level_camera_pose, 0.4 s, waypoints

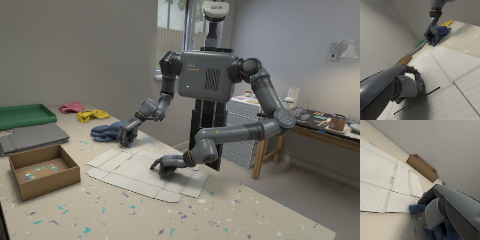R -237 464 990, -12 99 -10, -75 -16 -64, 2, tips 17 42 121, 25 61 124, 6 61 124, -14 60 122. L -30 492 755, -32 95 7, 92 32 -23, 0, tips 35 -77 94, 30 -110 120, 6 -40 65, -13 -38 60. Base. Camera 482, 2 31 95, 100 -7 0
R441616498488599490425484436002t500500500i500500500m500500500r500500500 L492623439468595507592532477000t500500500i500500500m500500500r500500500 B500500500

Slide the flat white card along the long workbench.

R439615499487599490424484437000t504527486i498480492m500490496r500497499 L493625438471596507593530477000i499514505
